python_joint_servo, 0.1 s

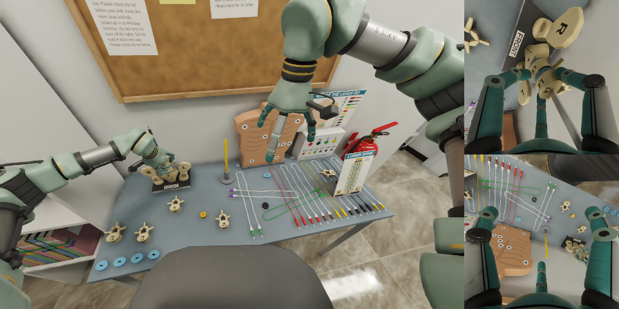R joints 110 32 -79 105 -117 134 118, 433 -133 1220, 0 0 -100, 0 100 0, 142, tips 0 -82 147, 71 41 147, -71 41 147. L joints 73 49 -83 97 -147 87 96, 600 307 939, 40 6 -92, 30 94 19, 48, tips 0 34 147, 24 -14 145, -30 -18 147. Torso joints 431. Base. Camera 110 0 1470, 72 -1 -69, -2 -100 0
right.servo_j([1.915, 0.561, -1.371, 1.836, -2.050, 2.347, 2.059])
right.gripper.move(0.142)
right.move_thumb(0.000, -0.082, 0.147)
right.move_index(0.071, 0.041, 0.147)
right.move_middle(-0.071, 0.041, 0.147)
left.servo_j([1.281, 0.863, -1.447, 1.691, -2.570, 1.510, 1.680])
left.gripper.move(0.048)
left.move_thumb(0.000, 0.034, 0.147)
left.move_index(0.024, -0.014, 0.145)
left.move_middle(-0.030, -0.018, 0.147)
torso.move(0.431)
base.move(0.000, 0.000, 0.000)

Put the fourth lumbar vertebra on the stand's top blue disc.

left.servo_j([1.271, 0.863, -1.447, 1.689, -2.574, 1.502, 1.685])
left.gripper.move(0.030)
left.move_thumb(0.000, 0.024, 0.144)
left.move_index(0.016, -0.010, 0.142)
left.move_middle(-0.018, -0.008, 0.143)
